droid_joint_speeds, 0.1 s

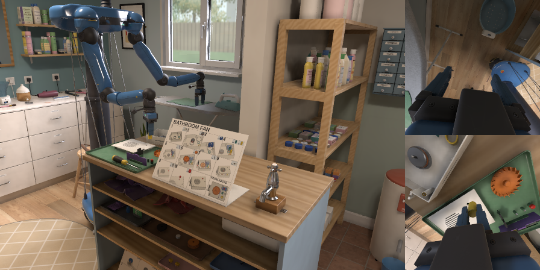R joints 1 14 89 0 -103 -60, 522 -222 108, 0 -1 -100, 86 -51 0, 20. L joints 53 26 73 0 -100 -53, 392 624 121, 0 0 -100, 0 -100 0, 94. Torso joints 833. Base. Camera 1594 -1594 639, -45 84 -30, 88 47 2

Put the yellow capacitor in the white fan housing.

[-0.46, 0.31, -0.43, 0.00, 0.11, 0.58, 1.00, 0.00, 0.01, -0.01, 0.00, 0.01, 0.00, 0.00, 0.000, 0.000, 0.000, 0.00]
